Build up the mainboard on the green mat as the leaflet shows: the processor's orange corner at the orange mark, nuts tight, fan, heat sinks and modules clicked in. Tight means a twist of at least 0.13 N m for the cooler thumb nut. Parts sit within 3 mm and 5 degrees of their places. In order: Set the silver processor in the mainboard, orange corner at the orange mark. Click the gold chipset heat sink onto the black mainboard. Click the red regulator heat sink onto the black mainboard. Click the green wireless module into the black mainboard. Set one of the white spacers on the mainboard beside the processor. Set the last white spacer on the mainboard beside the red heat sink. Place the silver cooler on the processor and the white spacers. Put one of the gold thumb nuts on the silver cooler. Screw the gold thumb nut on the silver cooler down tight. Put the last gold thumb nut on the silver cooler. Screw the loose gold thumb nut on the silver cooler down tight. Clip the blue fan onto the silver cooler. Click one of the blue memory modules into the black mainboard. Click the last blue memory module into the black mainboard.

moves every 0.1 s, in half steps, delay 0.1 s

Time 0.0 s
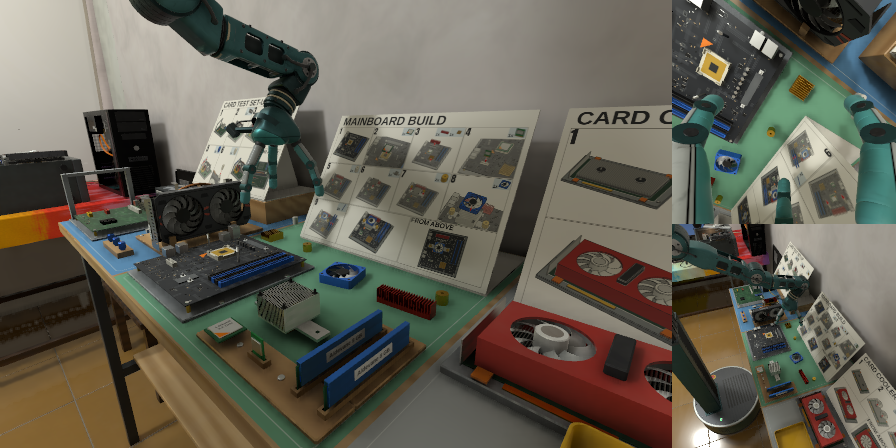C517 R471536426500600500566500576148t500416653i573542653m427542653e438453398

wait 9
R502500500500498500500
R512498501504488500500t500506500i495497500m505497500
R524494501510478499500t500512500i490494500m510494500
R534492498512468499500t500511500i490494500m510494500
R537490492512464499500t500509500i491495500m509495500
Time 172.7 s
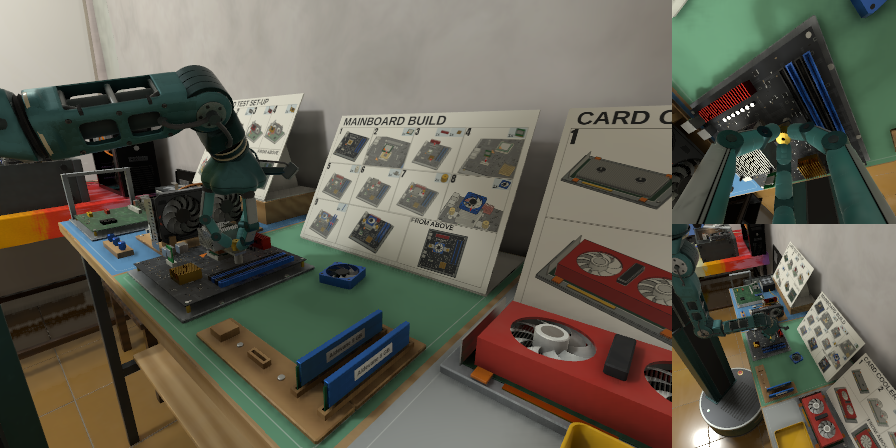C517 R457551391491599512475509404013t500486653i512507653m486508652e402497331

Rm506495497
Rt500504498m506495497
Rt500502499i497499499m503497499
Rt500499500i500500501m501500500
Ri501501500m499500500
Rt500498500i502501500m499501500
Rt500498500i502501499m498501500
Rt500498500
hold
Rt500499500i502501500
R500492498m501500500
R502476498
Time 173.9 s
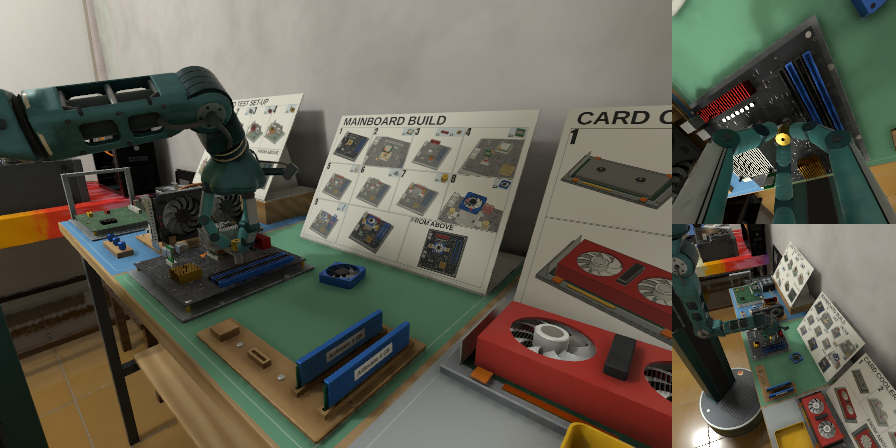C517 R457551391491599512475509404019t500482653i514508653m483510653e402497331

R504462496
R506454495
R504462496
R504480498
hold
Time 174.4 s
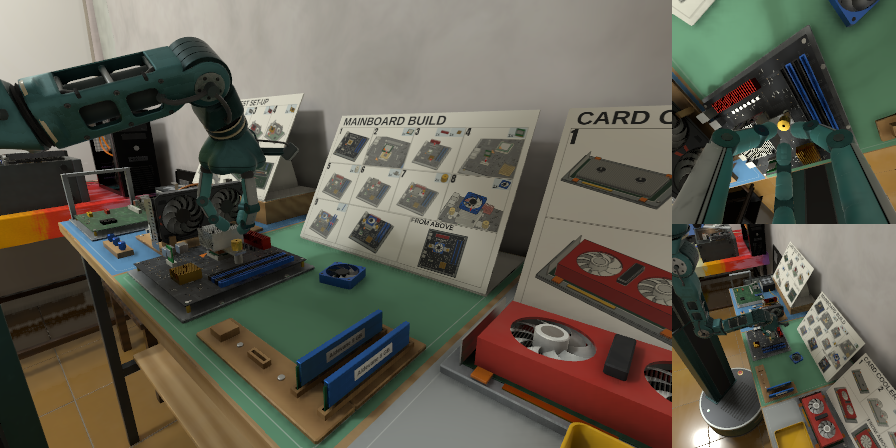C517 R458542390491599512475509404020t500482653i516509653m484509653e403497332

hold
hold
R492480499t500495500i504503500m496503500
R486456498t500489500i509505500m491505500
R478430499t500485500i514508500m486508500
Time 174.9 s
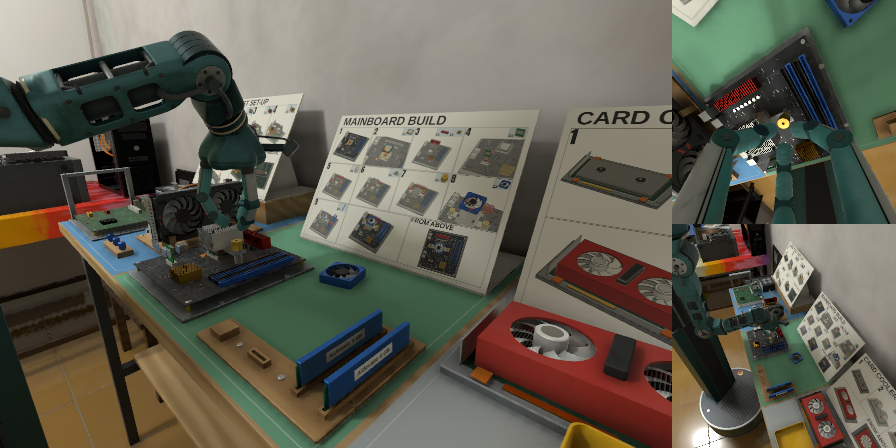C517 R458541390491599512475509404020t500482653i516509653m484509653e403497332

R473414497498500500500t500483500i516509500m484509500
R469404495t500482500i517510500m483510500
R470400497498500500500t500482500i517510500m483510500
R470400497496500498500t500482500i516510500m484510500
R470406501t500482500i516509500m484509500
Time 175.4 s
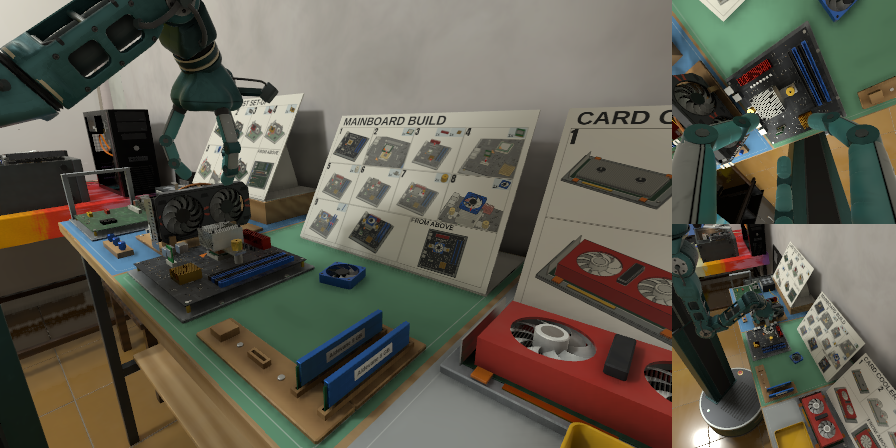C517 R450517389492599511475509404071t500455653i538522653m462522653e405497333

R471440511t500482500i516509500m484509500
R482476514498498502500t500482499i516510499m484510499
R493496509t500483499i517510499m483510499
Rt500487499i513508499m487508499
Rt500491500m492505500
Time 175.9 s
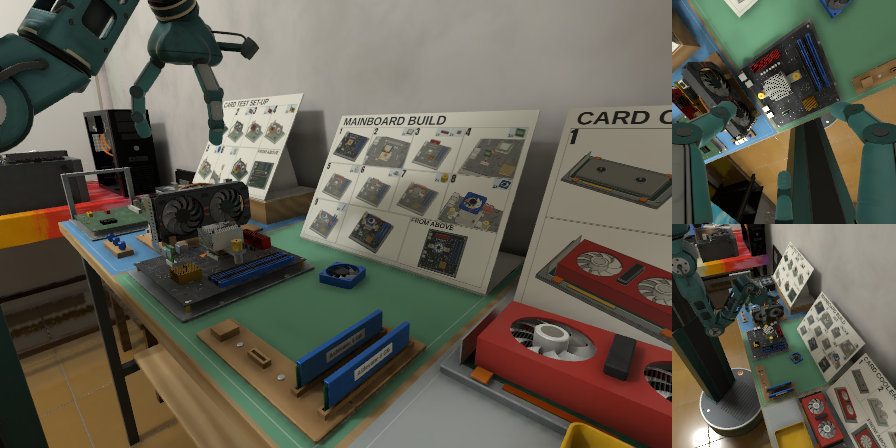C517 R445504391492599509475507403128t500427653i562536653m438536653e412497338

hold
hold
R499524508
R498552518498500500500
R497578529
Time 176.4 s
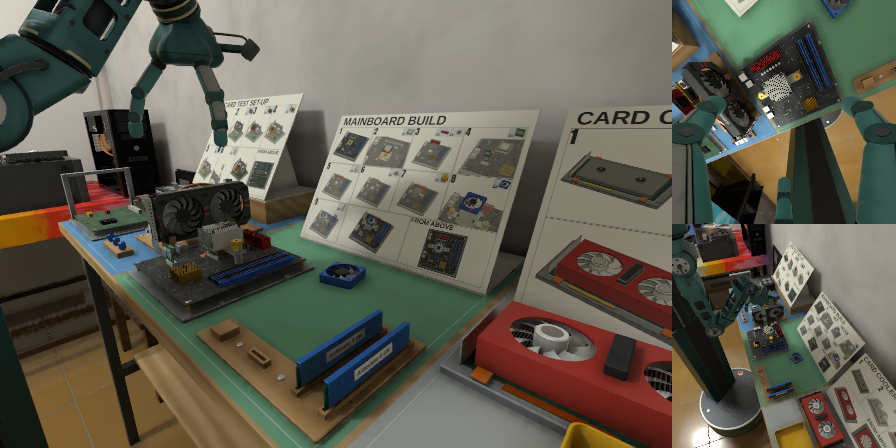C517 R445506391492599509475507403146t500418653i570540652m429541653e411497338

R498596534498502498500
R498606536498502496500
R498608536
R505608526500500498500
R514602513
